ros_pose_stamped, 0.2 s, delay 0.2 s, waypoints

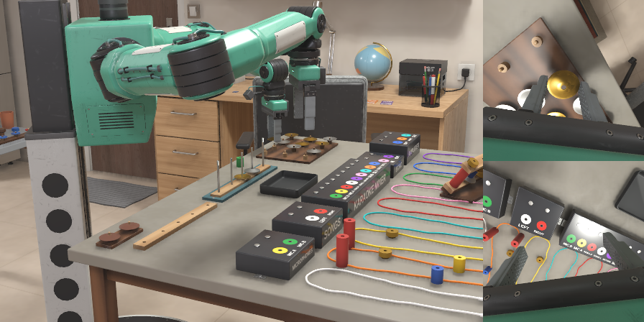R 461 -323 245, 0 0 -100, 0 100 0, 110. L 497 300 52, 0 0 -100, -19 98 0, 45. Base. Camera 156 -1776 569, 11 96 -27, 99 -12 -2
right_pose: {position: {x: 0.4611, y: -0.3230, z: 0.2446}, orientation: {x: 0.000, y: -1.000, z: 0.001, w: 0.000}}
right_gripper: {position: 0.1100}
left_pose: {position: {x: 0.4967, y: 0.3002, z: 0.0523}, orientation: {x: 0.093, y: -0.996, z: 0.000, w: 0.001}}
left_gripper: {position: 0.0450}
base: {forward: 0.0000, left: 0.0000, turn_left: 0.000}

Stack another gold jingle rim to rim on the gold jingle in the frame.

right_pose: {position: {x: 0.4616, y: -0.3227, z: 0.2450}, orientation: {x: 0.000, y: -1.000, z: 0.000, w: 0.001}}
left_pose: {position: {x: 0.4685, y: 0.2331, z: 0.0923}, orientation: {x: 0.093, y: -0.996, z: -0.002, w: 0.002}}
left_gripper: {position: 0.0348}
base: {forward: 0.0001, left: 0.0003, turn_left: 0.000}
